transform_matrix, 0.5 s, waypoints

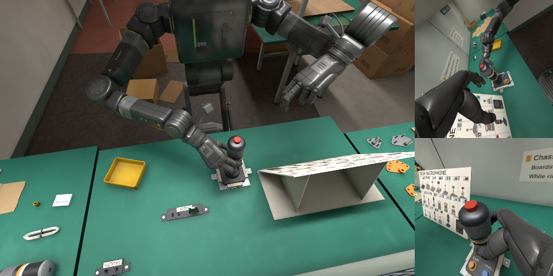R 516 0 138, -14 69 -71, 98 20 0, 48, tips 16 15 124, 25 78 125, 6 79 125, -10 41 57, -21 40 52. L 461 192 320, 0 0 -100, -27 96 0, 75, tips 15 -2 124, 23 -92 125, 6 -92 125, -10 -40 66, -22 -39 59. Base. Camera 854 -130 734, -59 7 -81, 16 99 -2
right matrix: -0.141 0.979 -0.145 0.516 0.694 0.202 0.691 0.000 0.706 -0.003 -0.708 0.138; gripper: 0.048; thumb: 0.016 0.015 0.124; index: 0.025 0.078 0.125; middle: 0.006 0.079 0.125; ring: -0.010 0.041 0.057; little: -0.021 0.040 0.052
left matrix: -0.962 -0.274 -0.005 0.461 -0.274 0.962 -0.003 0.192 0.005 -0.002 -1.000 0.320; gripper: 0.075; thumb: 0.015 -0.002 0.124; index: 0.023 -0.092 0.125; middle: 0.006 -0.092 0.125; ring: -0.010 -0.040 0.066; little: -0.022 -0.039 0.059
base: 0.000 0.000 0.000

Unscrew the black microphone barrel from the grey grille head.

right matrix: -0.501 0.700 -0.509 0.518 0.497 0.714 0.493 0.001 0.709 -0.006 -0.705 0.139; gripper: 0.034; thumb: 0.017 0.044 0.117; index: 0.023 0.062 0.122; middle: 0.005 0.064 0.121; ring: -0.010 0.042 0.056; little: -0.021 0.041 0.051
left matrix: -0.962 -0.274 -0.005 0.460 -0.274 0.962 -0.003 0.193 0.006 -0.002 -1.000 0.320; gripper: 0.076; thumb: 0.015 -0.001 0.124; little: -0.021 -0.039 0.059
